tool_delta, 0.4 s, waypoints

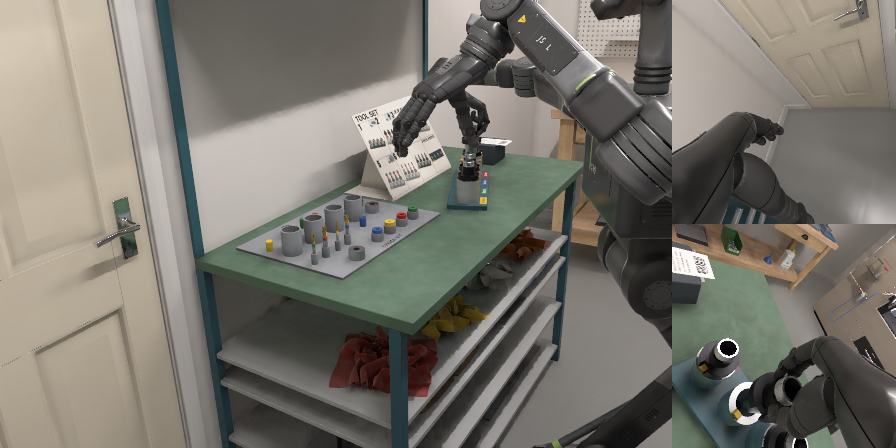R 414 477 1967, 0 100 -3, 99 0 13, 28, tips 13 24 124, 24 67 126, 6 69 126, -10 43 56, -22 42 51. L 145 246 944, 0 100 0, 99 0 13, 96, tips 15 12 123, 21 -106 124, 4 -106 125, -13 -107 122, -28 -104 102. Base. Camera 668, -2 37 93, 100 5 0

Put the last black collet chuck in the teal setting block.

R501500549499501501485t505537485i497481493m500478490r500500500l500500500 L500500500500500500500 B500500500
